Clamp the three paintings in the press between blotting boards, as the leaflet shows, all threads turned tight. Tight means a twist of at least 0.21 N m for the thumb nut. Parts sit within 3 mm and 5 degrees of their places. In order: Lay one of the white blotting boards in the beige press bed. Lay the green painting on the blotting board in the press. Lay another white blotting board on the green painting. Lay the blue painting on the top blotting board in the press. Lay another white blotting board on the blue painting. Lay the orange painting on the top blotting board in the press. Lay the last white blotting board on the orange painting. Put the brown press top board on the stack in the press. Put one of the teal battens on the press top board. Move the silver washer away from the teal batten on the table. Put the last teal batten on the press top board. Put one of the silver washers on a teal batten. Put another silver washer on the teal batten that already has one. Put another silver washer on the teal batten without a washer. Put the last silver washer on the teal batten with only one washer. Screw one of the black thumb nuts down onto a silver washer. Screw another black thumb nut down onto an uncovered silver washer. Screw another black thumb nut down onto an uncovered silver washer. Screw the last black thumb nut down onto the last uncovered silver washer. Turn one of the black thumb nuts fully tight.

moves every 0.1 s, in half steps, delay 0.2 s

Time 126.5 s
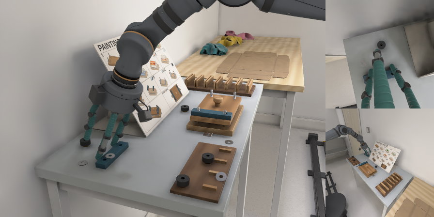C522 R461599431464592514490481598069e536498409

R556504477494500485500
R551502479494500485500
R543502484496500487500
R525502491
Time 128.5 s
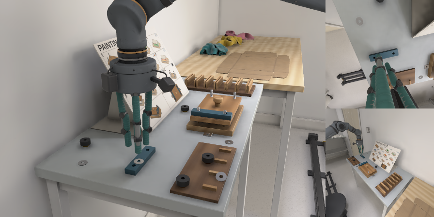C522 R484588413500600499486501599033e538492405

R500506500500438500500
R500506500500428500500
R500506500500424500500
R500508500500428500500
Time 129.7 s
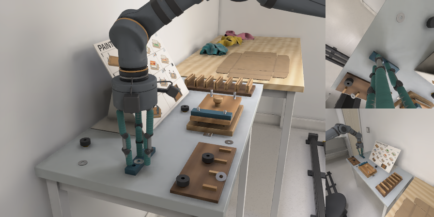C522 R484598413500600499415501553033e536498407

R500502500500500500481
hold
hold
hold
hold
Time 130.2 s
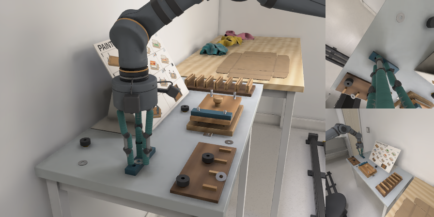C522 R484598413500600499415500553022e536498407

hold
R500490500
R502468502500500500504
R515462520
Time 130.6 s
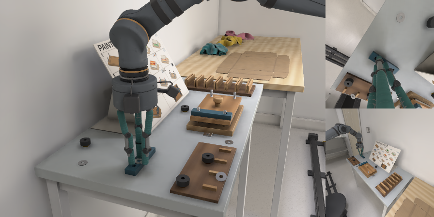C522 R484598413500600499415501553021e536497407

R542478548
R563500573
R571512585
R566520578
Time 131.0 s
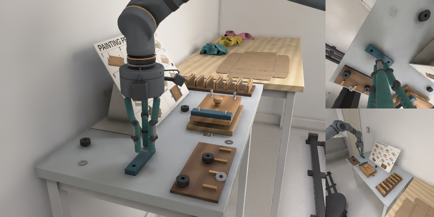C522 R490593420500600500415500553021e540491410

R556526562
R539532542
R517532521
R503524505
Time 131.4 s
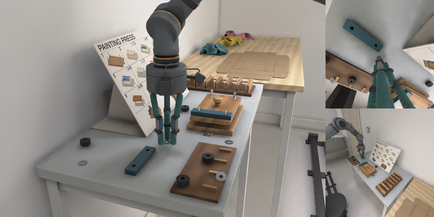C522 R504598436500600499415500553021e546486423

hold
R498502498500500500500
hold
hold
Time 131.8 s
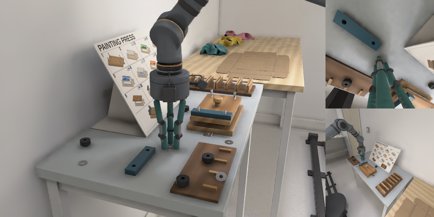C522 R504601437500600499415500553021e545488424

hold
R500498500500500500536
hold
hold
hold
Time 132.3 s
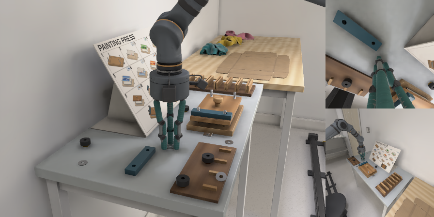C522 R504601437500600499415501553026e546488424

hold
hold
hold
hold
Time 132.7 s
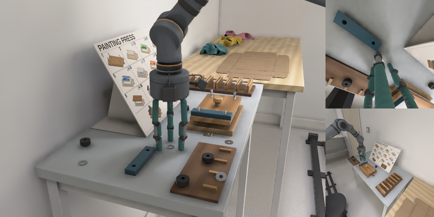C522 R504601437500600499415501553058e546488424

R500496500
R498476500
R491456493500498500500
R464454469500492500500
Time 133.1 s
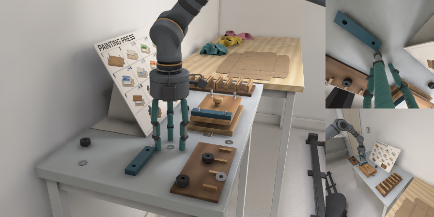C522 R504599437500600499415501553058e546486423

R435464445500486500500
R419474432500480498500
R420482434500480500500
R440496451500486500500
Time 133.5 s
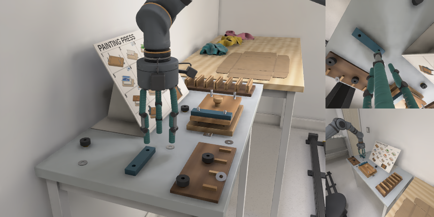C522 R492591427501600499411501545058e542489416

R464508471500492502500
R482508487
hold
hold
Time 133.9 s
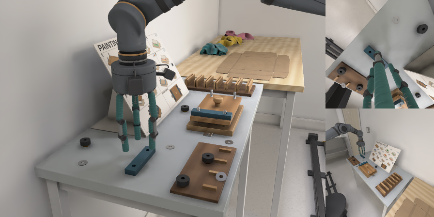C522 R483591419501600499407501538058e537496410

R500500500500500500500
hold
hold
R502524500
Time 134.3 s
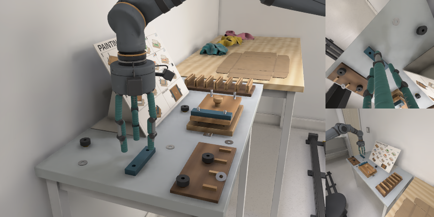C522 R483591419500600499407501538058e537497410

R502546498
R500550498
R500538498
R500520498
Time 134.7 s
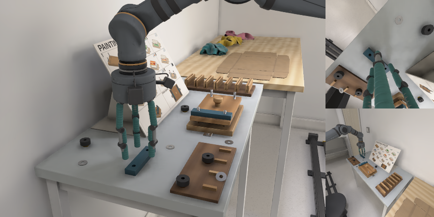C522 R483599419501600499408501538058e536500411

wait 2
R500500500
hold
R500500500500500500473
hold
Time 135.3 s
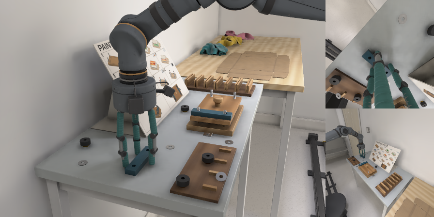C522 R483601419500600499408501538058e536502410

hold
hold
hold
hold
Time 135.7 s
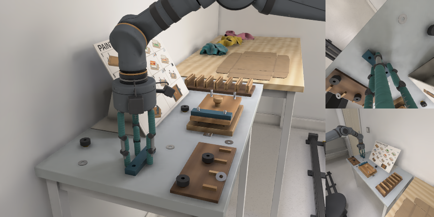C522 R483601419500600499408501538042e536502410

hold
hold
R500488500
R500464500
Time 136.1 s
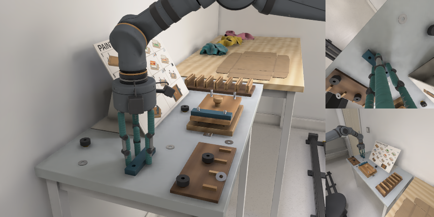C522 R483601419500600499408501538040e536502410

R512446516500506500500
R533442539500520500500
R552448564500534500500
R566460580498542498500
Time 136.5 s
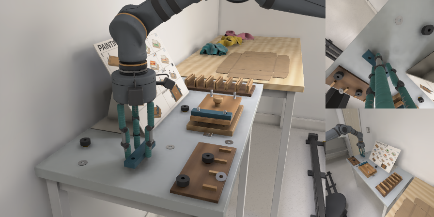C522 R485593421500600499409500541040e539493413

R573472589498546498500
R572476591500546498500
R573476589500546498500
R573478589500548498500
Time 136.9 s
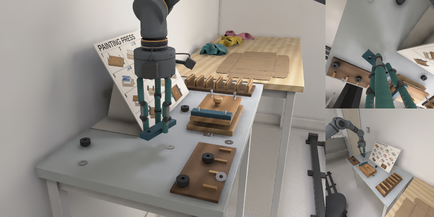C522 R499585438499600499426500568040e550481424

R573480589500548498500
R574484589500548498500
R574486591500546498500
R572490591500546500500
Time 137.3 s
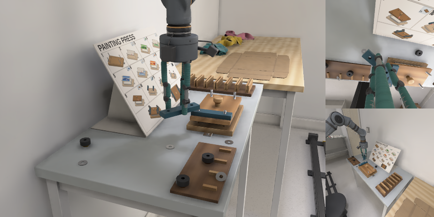C522 R514580457500600499455501589040e560475435

R572492591500548500500
R574496591500548498500
R574498591500548498500
R572500591502548500500
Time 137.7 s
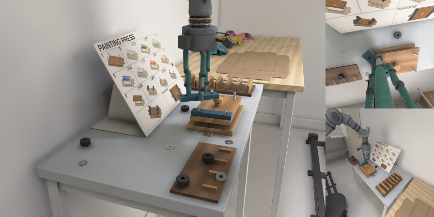C522 R530578477499600499489501599040e570473446

R571500589502546500500
R569500584500544500500
R555508568500536498500
R533522541500522498500
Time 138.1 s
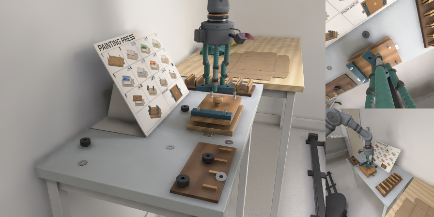C522 R546578496499600499523501597040e579475458

R512524518502510500500
R503512505
hold
hold
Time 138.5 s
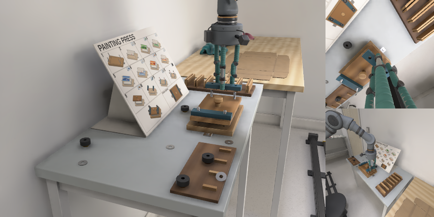C522 R552582504499600499538501593040e581477462

hold
hold
hold
R498500500
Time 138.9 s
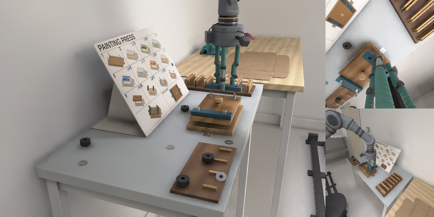C522 R552582503499600499538501593040e581477462

hold
hold
hold
hold
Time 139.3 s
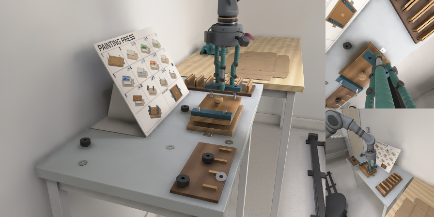C522 R552582503499600499537501593040e581477462

R500504500498500500500
R500508500496500501500
R500512500496500501500
R500512500
R500512500
R500510500
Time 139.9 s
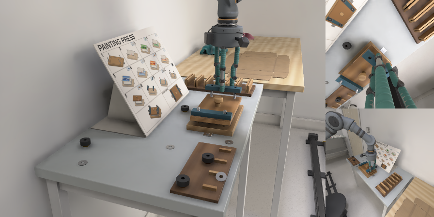C522 R552584503499600497537503593040e580479464

R500510500
R500512500
R500512500
R500512500
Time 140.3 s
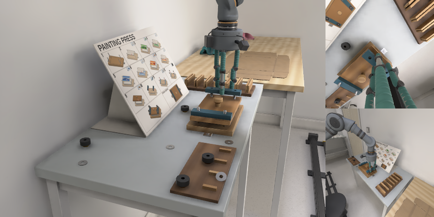C522 R552586503499600497537503593040e580480464

R500510500
R500510500
R500510500
hold
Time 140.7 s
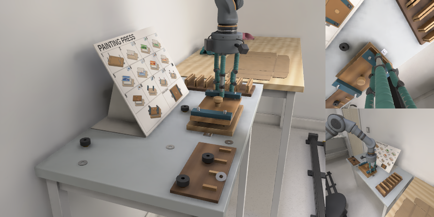C522 R552589503499600497537503593040e580481465

R500502500
hold
hold
R500502500500500500510
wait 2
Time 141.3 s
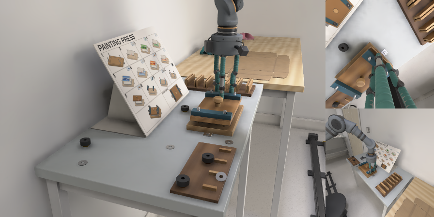C522 R552590503499600497537503593040e579482465

hold
R500494500
R500474500
R497456494
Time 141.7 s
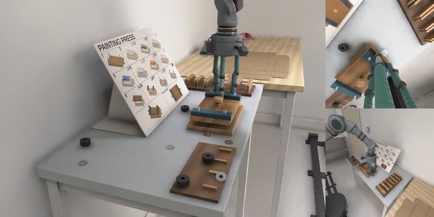C522 R552590503499600497537503593050e579482465

R483450465
R469456433
R456472409e471466429
R451488400
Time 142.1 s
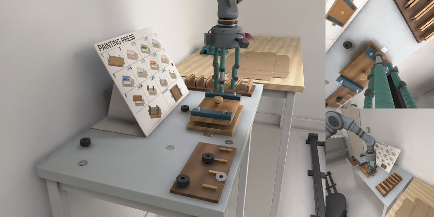C522 R550581499498600497537503593050e579475458

R448500396500500498500
R445502400
R441506403
R437510404
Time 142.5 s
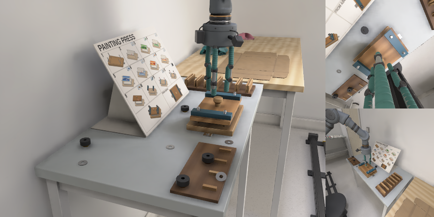C522 R539579477499600498537502593050e572470442

R430516408500500500500
R427522413
R423526417500500500500
R420526422
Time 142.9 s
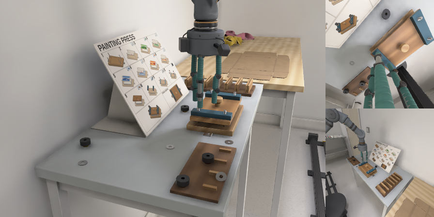C522 R527581460499600498538502593050e565470433

R423526427502500500500
R432526434
R454530455
R477530479
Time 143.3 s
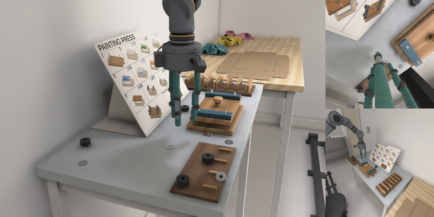C522 R509587441501600499538501593050e550479420

R491518495
hold
R500500500
R502500500
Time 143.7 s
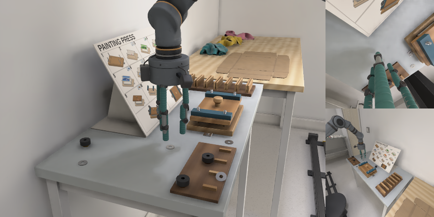C522 R504592437500600499538501593050e547482419

R502504500500500500483
R502516500
R500530500
R500538502
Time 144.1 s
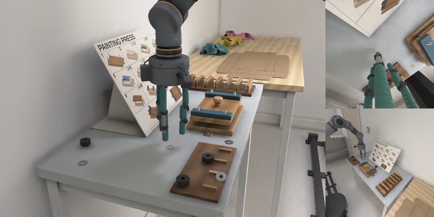C522 R504592436500600499538501593048e547483419

R500538502
R500530500
R500520500
hold
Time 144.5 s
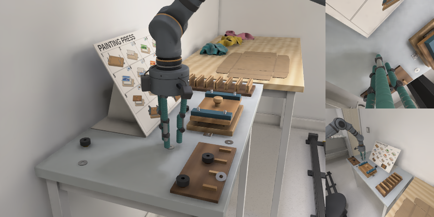C522 R504600437500600499538501593033e544487420

hold
R500504502
R500506502
hold
hold
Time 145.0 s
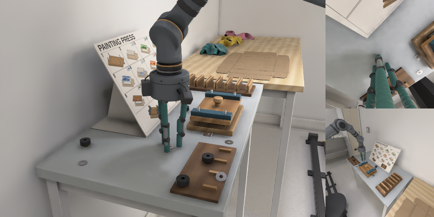C522 R504602437500600499538501593033e544488420

R500506502500500500490
R500506502500500500490
R500506502500500500490
R500506500500500500484
hold
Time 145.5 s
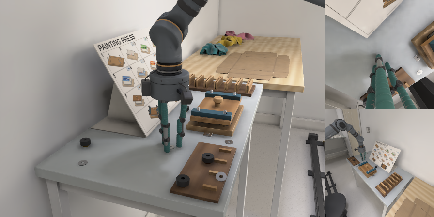C522 R504602437500600499538501593027e544488420

hold
hold
hold
R500492500500500500504
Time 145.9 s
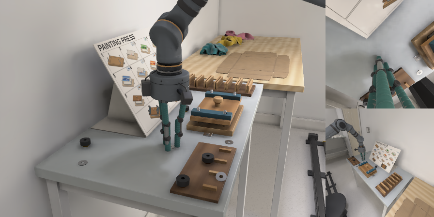C522 R504602437500600499538501593021e544488420

R502468502
R515448520
R540440550
R558444577
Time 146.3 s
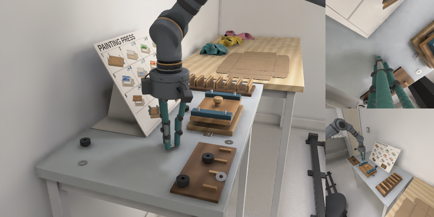C522 R504598437500600499538501593021e547484420

R567450588
R567454586
R563456581
R551472566
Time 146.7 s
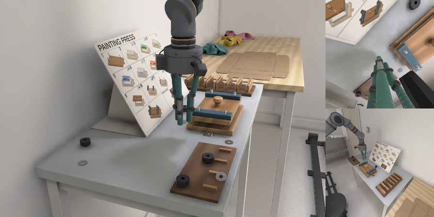C522 R517586453499600499538501593021e558475430

R532498543
R515512522
R505510507
hold
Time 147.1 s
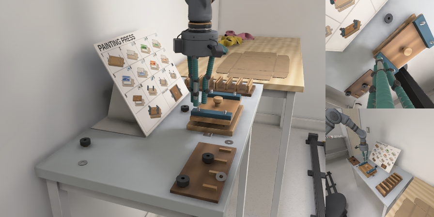C522 R526582465500600499538501593021e564473437

R500500500
hold
R498504500
R498508500
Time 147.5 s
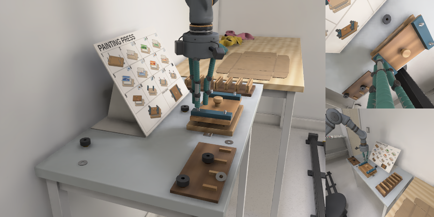C522 R527583466500600499538501593021e564473437

R498510500
R500512500
R500512500
R500510500
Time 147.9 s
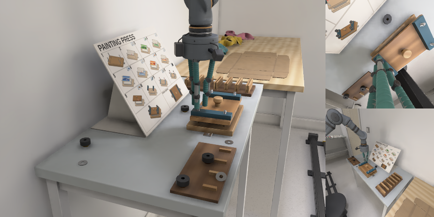C522 R526584466500600499538501593021e563474437

R500510500
R500510500
hold
hold
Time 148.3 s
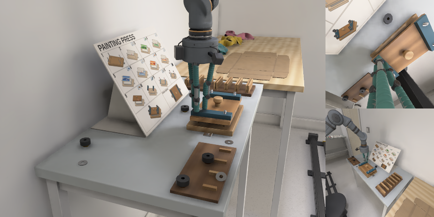C522 R526586466500600499538501593021e562475438

R500502500500500502512
hold
R500502500500500500500
hold
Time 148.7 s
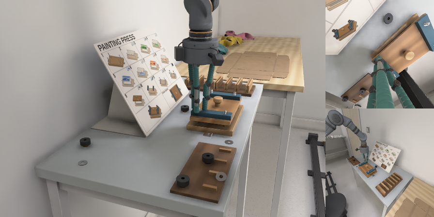C522 R526587466499600499538501593027e562475438

hold
hold
R503496496500504500500
R507478493500510500500
R514464484500528500500
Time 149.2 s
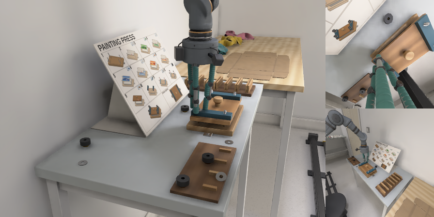C522 R526586466500600499539501592033e562475437

R527464467500558500500
R539474451500580500500
R544484444500592500500
R546494442498596500500
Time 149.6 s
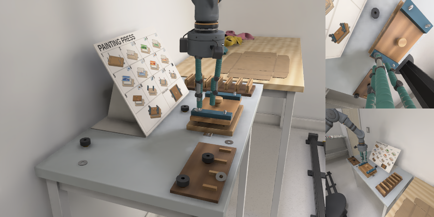C522 R532580459499600500570501571034e567468431

R548508444498596500500
R546524446498592498500
R539542449498584498500
R530552462500566498500
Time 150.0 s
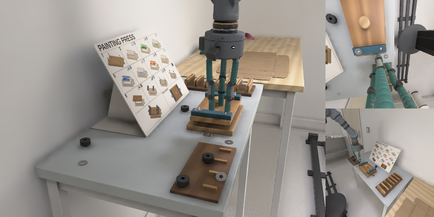C522 R542581447499600499600501509034e572463422

R517552480500536500500
R505540495
R500522502
R500506500
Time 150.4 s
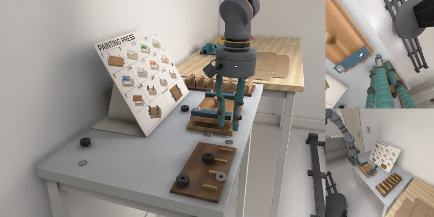C522 R546591442499600500598501478034e568466422

hold
hold
R498514500
R498530500
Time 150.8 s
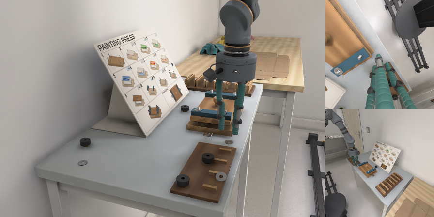C522 R546592442499600500598501478034e568467422

R498538500500500498500
R500536500
R500530498
R500520500
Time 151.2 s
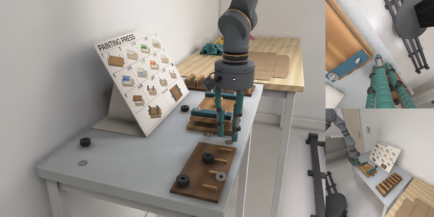C522 R546599442500600500598500478034e563471425

R500510500
hold
hold
R498504502500500500481
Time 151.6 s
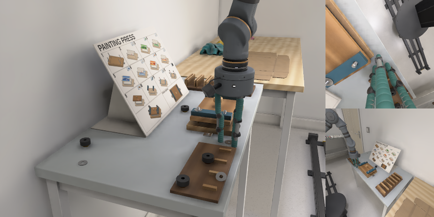C522 R546601441500600500598500478034e562473426

hold
hold
R500504500
hold
hold
